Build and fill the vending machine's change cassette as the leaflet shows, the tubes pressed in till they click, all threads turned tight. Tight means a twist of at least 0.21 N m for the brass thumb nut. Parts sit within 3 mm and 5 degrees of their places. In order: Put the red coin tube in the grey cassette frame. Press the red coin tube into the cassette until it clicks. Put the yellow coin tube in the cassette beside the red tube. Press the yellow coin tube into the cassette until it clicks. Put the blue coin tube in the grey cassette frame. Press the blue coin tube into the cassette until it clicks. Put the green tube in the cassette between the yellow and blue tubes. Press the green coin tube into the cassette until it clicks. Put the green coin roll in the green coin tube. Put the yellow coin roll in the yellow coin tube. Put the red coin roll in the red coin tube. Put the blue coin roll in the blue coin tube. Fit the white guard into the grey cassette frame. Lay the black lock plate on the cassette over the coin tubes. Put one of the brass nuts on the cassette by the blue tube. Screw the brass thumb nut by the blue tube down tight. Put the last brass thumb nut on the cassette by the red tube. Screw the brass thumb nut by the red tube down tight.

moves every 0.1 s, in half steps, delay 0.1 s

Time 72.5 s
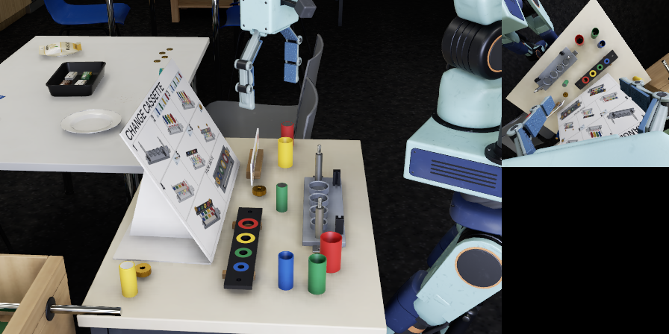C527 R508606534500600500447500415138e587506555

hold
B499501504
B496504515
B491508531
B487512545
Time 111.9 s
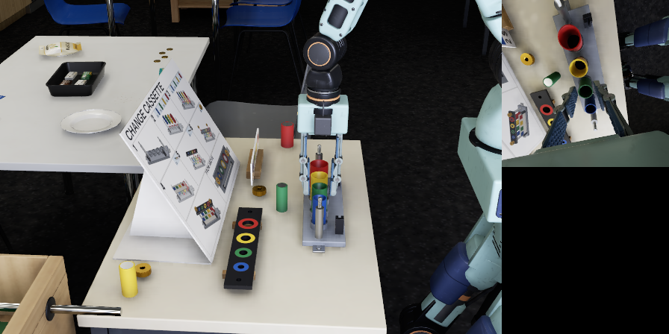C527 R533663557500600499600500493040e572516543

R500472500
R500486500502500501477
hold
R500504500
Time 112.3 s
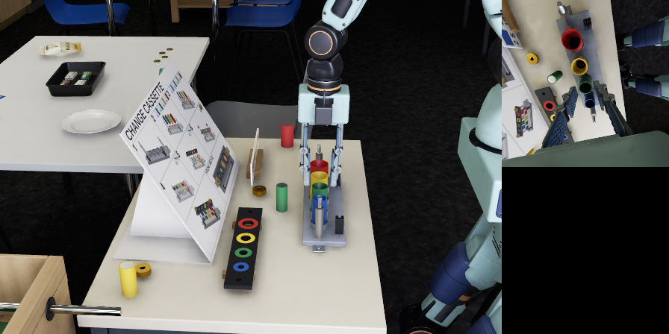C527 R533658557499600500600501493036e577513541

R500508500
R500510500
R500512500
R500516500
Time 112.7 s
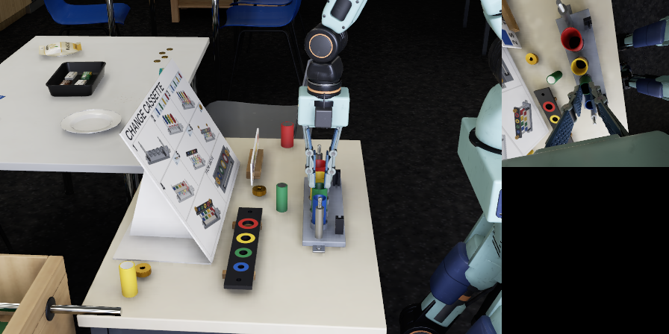C527 R533660557499600500600501493017e576514541

R500520500
R500526500
R500530500501500498500
R500532500
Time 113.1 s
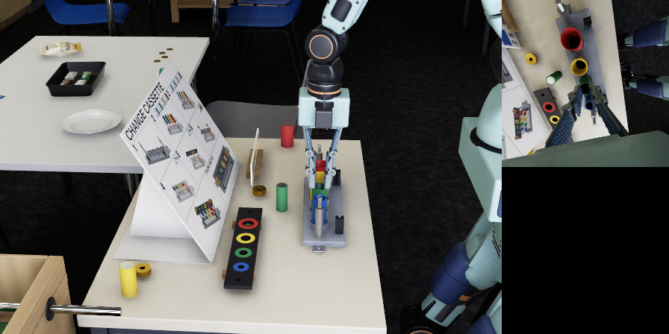C527 R533660557499600500600501492017e575514542

hold
hold
R500512500500500500503
R497494501
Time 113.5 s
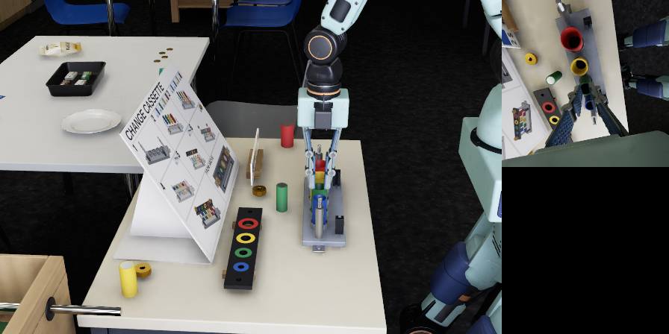C527 R533660557500600500600500493017e574515542

R479480512
R455472526500500500528
R433482540
R425500545
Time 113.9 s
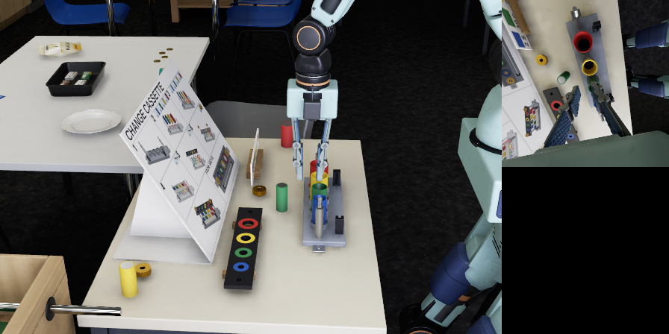C527 R526656560500600500600500492032e575515542

R438514535e453530512
R460522521
R482516510
hold
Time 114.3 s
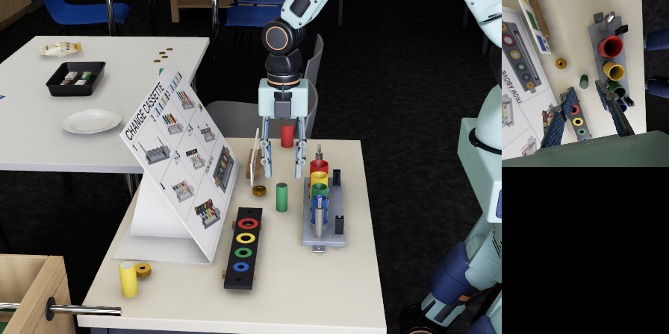C527 R514659567501600500600499492048e565521545

R500500500
hold
hold
R500514500
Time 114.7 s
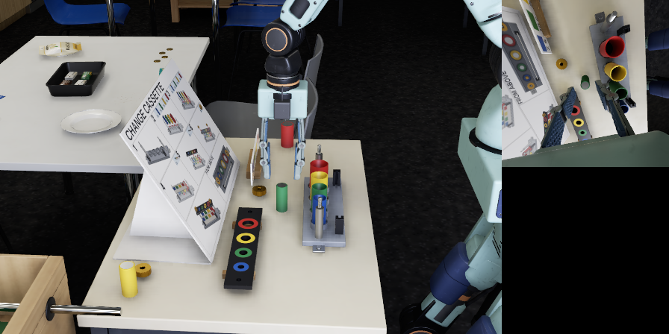C527 R514660567500600500600500492048e565521545

R500530500502500501487
R498536499
R500530500500500500500
R500518500
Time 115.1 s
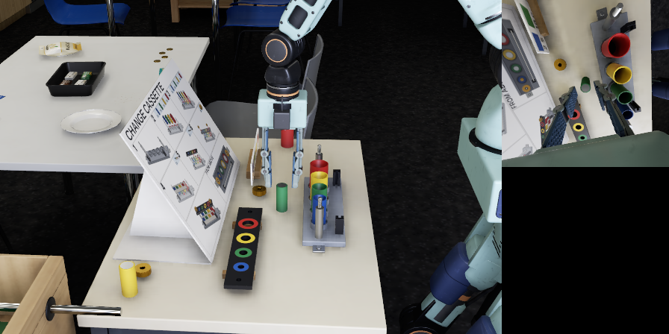C527 R514665567500600500600500492036e562523546

hold
R500500500
R500500500500500500478
hold
R500500500
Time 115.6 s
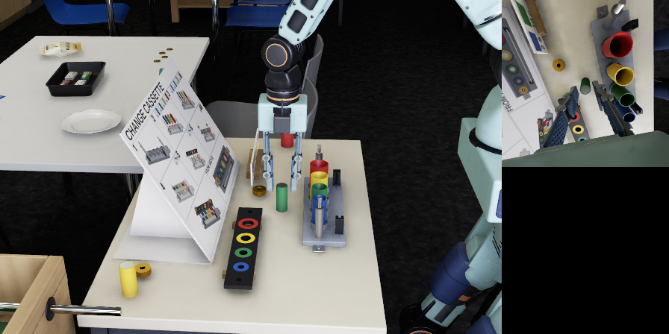C527 R514667567500600500600500492035e560525547

hold
hold
hold
hold
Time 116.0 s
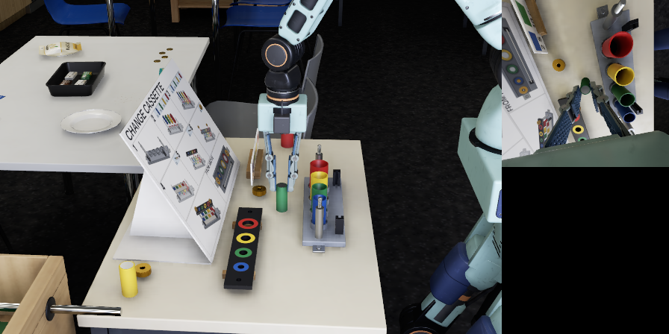C527 R514667567500600500600500492023e560525547

hold
R500478500
R500454500
R500428500
